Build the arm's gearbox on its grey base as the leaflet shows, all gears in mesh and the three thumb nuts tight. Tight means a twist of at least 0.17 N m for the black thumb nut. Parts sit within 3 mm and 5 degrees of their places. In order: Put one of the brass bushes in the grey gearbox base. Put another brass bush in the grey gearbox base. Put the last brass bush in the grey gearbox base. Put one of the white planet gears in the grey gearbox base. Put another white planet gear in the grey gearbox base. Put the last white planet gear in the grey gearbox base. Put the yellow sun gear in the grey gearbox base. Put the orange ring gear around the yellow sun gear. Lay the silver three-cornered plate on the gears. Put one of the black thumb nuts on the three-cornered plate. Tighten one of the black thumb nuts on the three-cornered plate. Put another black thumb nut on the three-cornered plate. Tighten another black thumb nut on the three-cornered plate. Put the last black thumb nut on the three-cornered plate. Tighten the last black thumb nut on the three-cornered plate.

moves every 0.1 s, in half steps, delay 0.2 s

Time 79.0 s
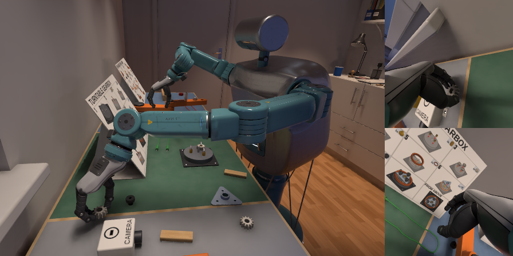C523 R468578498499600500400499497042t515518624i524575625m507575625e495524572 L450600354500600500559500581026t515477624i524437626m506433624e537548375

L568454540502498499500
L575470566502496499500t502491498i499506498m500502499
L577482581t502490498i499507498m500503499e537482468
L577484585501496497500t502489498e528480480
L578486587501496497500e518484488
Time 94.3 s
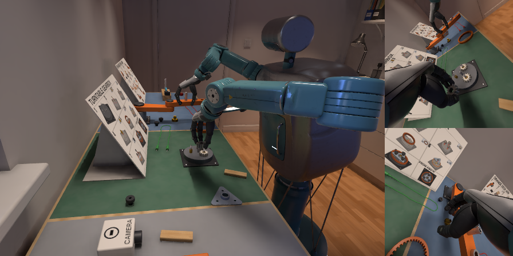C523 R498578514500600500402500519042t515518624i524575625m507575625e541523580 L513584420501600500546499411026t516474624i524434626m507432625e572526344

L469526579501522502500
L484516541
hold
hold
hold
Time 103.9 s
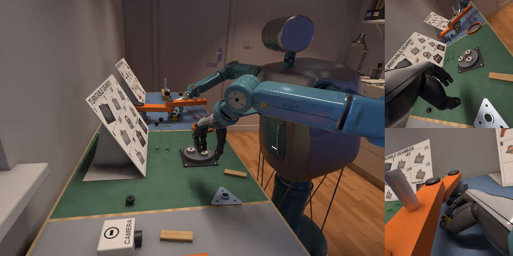C523 R483604537503557418400500497007t516531625i516564625m506543574e568548599 L517578390500600500563500422042t515481624i524425625m506425625e592532335

Rt500501500i500499500
Rt500504498i500495498m500500499
Rt501509497i502491497m500500497
Ri501492498
Rt500501501i500500501m500500501
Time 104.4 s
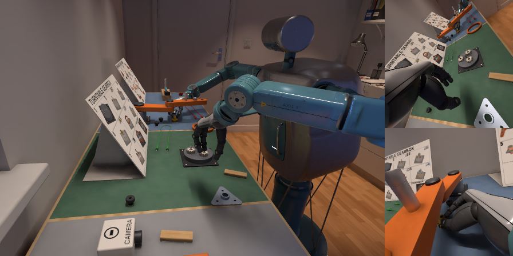C523 R483604537503557418400500497000t515537624i516557625m506544574e568548599 L517578390500600500563500422042t515481624i524425625m506425625e592532335

Rt499499502i499501502
Rt500500501i500499501
Rt500503500i501496500
R500494500500500500500t500502499i500498499
R500482500t500506498i501495498m500500498
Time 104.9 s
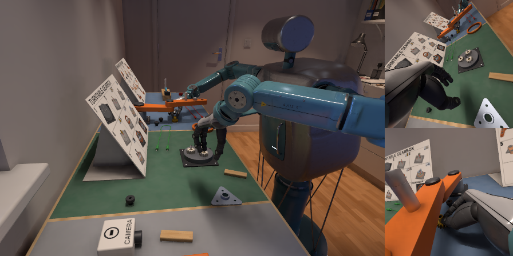C523 R483604537503557418400500497000t515540624i516554626m506544574e568548599 L517578390500600500563500422042t515481624i524425625m506425625e592532335

R498478513t500508497i501492497m500500497
R492482532i501493498m500500497
R489492545t501507498m500500497
R487498551m500500497
R488500552m500500497
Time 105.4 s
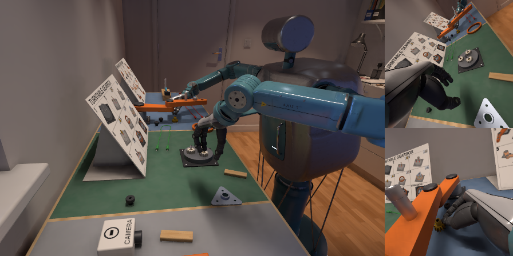C523 R482600541503557418400500497000t515542624i517552625m506544571e569548599 L517578390500600500563500422042t515481624i524425625m506425625e592532335

R489500550t500503499i500497499m500500497
R490500547m500500497
R489500545t500502499i500498499m500500499
R489502545i501498499e492510498
R490508535m500500501e493518495
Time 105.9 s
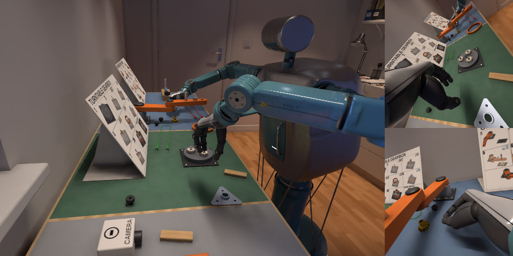C523 R479600554503558418400500497000t515541624i516553625m506544566e568548599 L517578390500600500563500422042t515481624i524425625m506425625e592532335

R493516529m500500501e495522496
R496520518m500500501e494520497
R499518507e496514497 L500500500
hold
R500504500
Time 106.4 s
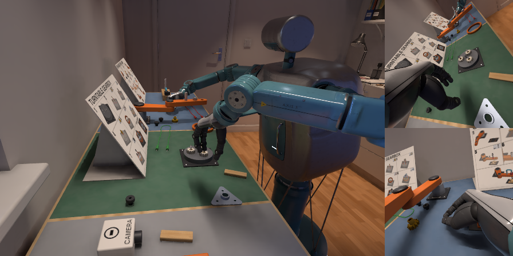C523 R477603561503557418400500497000t515541624i517553625m506544568e567552598 L517578390500600500563500422042t515481624i524425625m506425625e592532335

hold
hold
R501502490500496500500
R503502480500492500500t500496500i499504500m500500502
R503502476500490500500t500485501i498515501m500500505
R503502476500492500500t500479501i498520501m500500506
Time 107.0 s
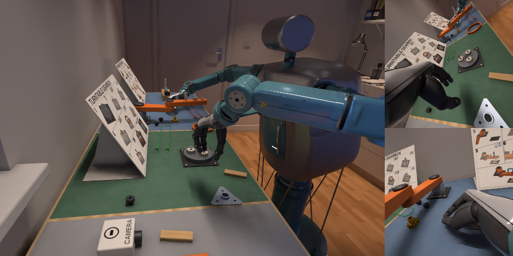C523 R478604559505557418400500494000t515541624i517554625m506544568e566553598 L517578390501600500563500422042t515481624i524425625m506425625e592531335

R503502476500492500500t500481500i499518500m500499504
R504502475500490500500m500500502
R504502475500490500500
R503502476500492500500t500498500
R503502477500492500500
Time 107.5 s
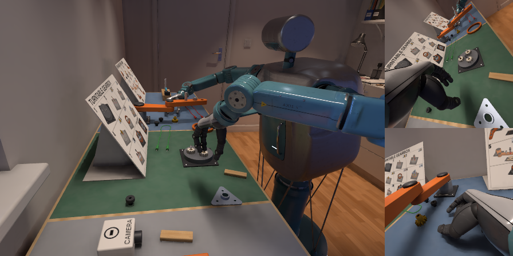C523 R479605553511557419401500487025t515519624i515575625m506543574e564554597 L517578390500600500563500422042t515481624i524425625m506425625e592531335

R503502477500490500500
R503502476500490500500
R503502476500490500500
R503502476500492500500
R503502477500492500500
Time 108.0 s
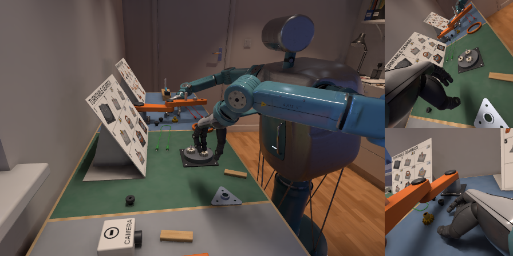C523 R480605547518558420402500479027t515518624i515576625m506544574e562556596 L517578390501600500563500422042t515481624i524425625m506425625e592531335

R504502475499494498500
R506504474500496500500
R507504476500498500500
R507504476500498500500
R505504476
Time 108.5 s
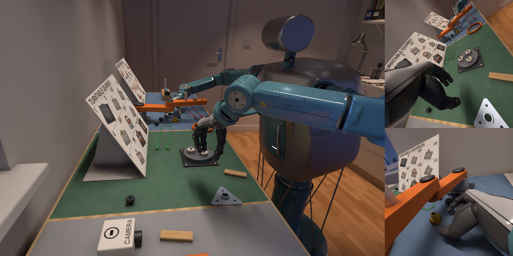C523 R481606541522557421404500473027t515518624i515576625m506544574e561558595 L517578390501600500563500422042t515481624i524425625m506425625e592531335

R505506476
R507506480
R506506483
hold
hold
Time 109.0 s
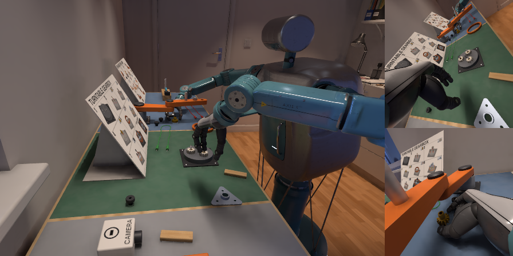C523 R483607535523557421404501473027t515518624i515576625m506544574e561558595 L517578390501600500563500422042t515481624i524425625m506425625e592531335

hold
R499500498t501505500i500495500
R499502494
Rt500505500i500495500
Rt500504500i500495500
Rt500504500i500495500
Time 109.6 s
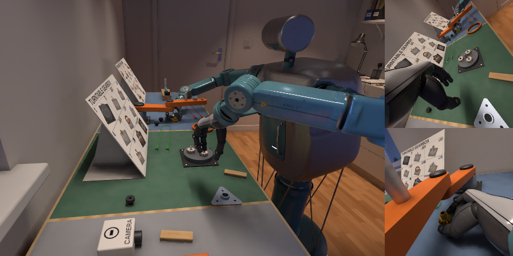C523 R483608533523557421404501473021t515522624i515572625m506544574e561559595 L517578390500600500563500422042t515481624i524425625m506425625e592531335

Rt500504500i500495500
Rt500501500i500498500
R498498501t500504499i500495499m500500499
R499492510t500508498i501491497m500500497
R496486521t500510498i501490497
R492488534t501511498i502489498m500500497
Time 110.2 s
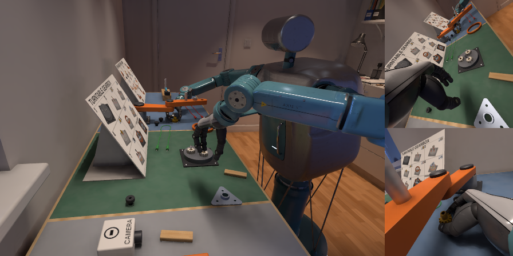C523 R483608533523557421404501473017t515524625i515568626m506544574e561559595 L517578390500600500563500422042t515481624i524425625m506425625e592531335

R489492543i501490498m500500497
R490496547m500500497
R489496550m500500497
R488496548
R488496548m500500497
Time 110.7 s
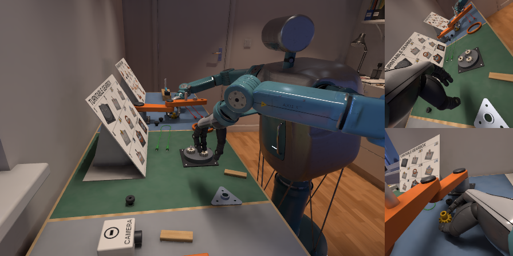C523 R481605542523557421404501473015t515525624i515567625m506544569e561558595 L517578390500600500563500422042t515481624i524425625m506425625e592531335

R490498547
R490498547m500500497
R492504534
R495512519
R498518508m500501498
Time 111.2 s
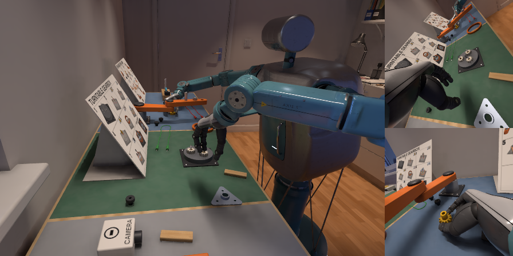C523 R478604555523557421404500473015t515525624i515567625m507544565e558560593 L517578390500600500563500422042t515481624i524425625m506425625e593531335

R499518503
R500510500
hold
hold
Rt500505499i501495499
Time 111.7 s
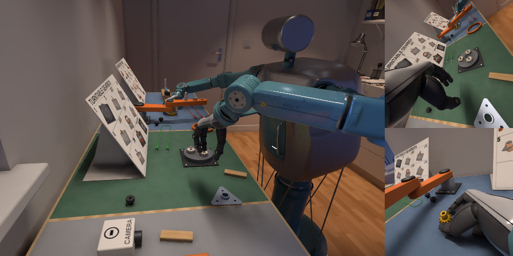C523 R477608558523557421404500473015t515525624i515567625m507545562e556562592 L517578390500600500563500422042t515481624i524425625m506425625e593531335

Rt499500500i500499500
Rt500499500i500501500
Rt500499500i500502500
Rt500498500i500502500
Rt500497500i500503500
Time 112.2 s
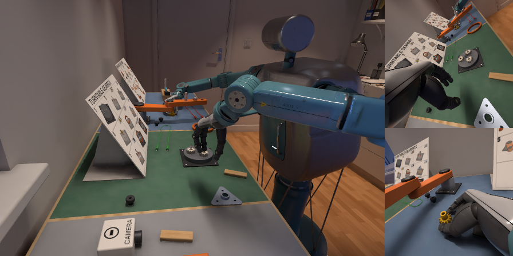C523 R477608558523557421404501473018t515523625i515568626m507545562e556562592 L517578390500600500563500422042t515481624i524425625m506425625e592531335

Rt500494500i500507500m500499504
Rt500496500m500499506
Rm500501507
Rm500500506
Rm500500505
Rm500499504
